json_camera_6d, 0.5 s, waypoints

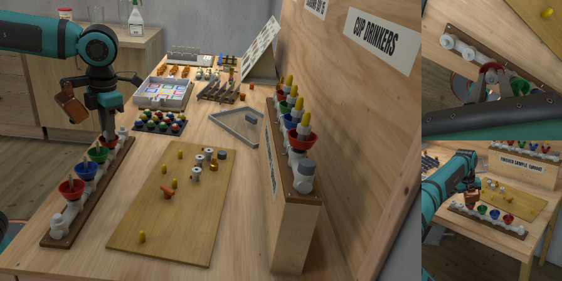R -269 -21 839, -6 87 48, 65 41 -65, 24. Camera 496, 6 -87 -48
{"arm": {"position": [-0.269, -0.021, 0.839], "rotation": [0.760, -0.271, 0.591, 0.647, 0.405, -0.646], "gripper": 0.024}}

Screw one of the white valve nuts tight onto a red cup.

{"arm": {"position": [-0.269, -0.022, 0.838], "rotation": [0.926, -0.128, 0.356, 0.372, 0.471, -0.799], "gripper": 0.020}}
